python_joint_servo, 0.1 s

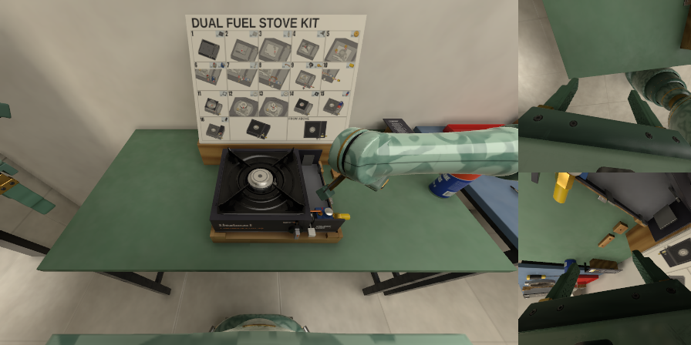R joints 95 45 -97 131 106 -142 2, 454 -248 186, 47 -44 -77, 69 72 1, 92. L joints 136 94 -112 124 145 -131 59, 334 431 256, 0 -1 -100, -35 -94 1, 87. Torso joints 314. Base. Head 0 50. Camera 152 0 546, 64 0 -76, 0 -100 0
right.servo_j([1.652, 0.785, -1.687, 2.291, 1.848, -2.476, 0.035])
right.gripper.move(0.092)
left.servo_j([2.366, 1.633, -1.949, 2.168, 2.538, -2.292, 1.038])
left.gripper.move(0.087)
torso.move(0.314)
base.move(0.000, 0.000, 0.000)
head.move(0.000, 0.870)

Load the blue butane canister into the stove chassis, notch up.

right.servo_j([1.584, 0.974, -1.711, 2.360, 1.588, -2.490, -0.087])
left.servo_j([2.365, 1.632, -1.950, 2.168, 2.535, -2.290, 1.038])
